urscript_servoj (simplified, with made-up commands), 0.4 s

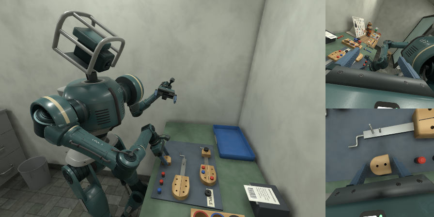R joints 61 -12 -104 94 -148 85 92, 319 175 37, 46 18 -87, 36 -93 0, 72. L joints -27 31 66 130 -41 90 -32, 236 315 348, 42 -91 -7, -86 -42 27, 110. Torso joints 407. Base. Camera 645 -484 678, -43 81 -40, 88 47 0
right: servoj([1.0703, -0.2015, -1.8161, 1.6404, -2.5896, 1.4857, 1.6004])
right: rq_move(88)
left: servoj([-0.4733, 0.5397, 1.1558, 2.2678, -0.7171, 1.5746, -0.5571])
left: rq_move(0)
set_torso([0.407])
set_base([0.000, 0.000, 0.0000])

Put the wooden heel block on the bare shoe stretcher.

right: servoj([1.0610, -0.2010, -1.8256, 1.6290, -2.5990, 1.4728, 1.6014])
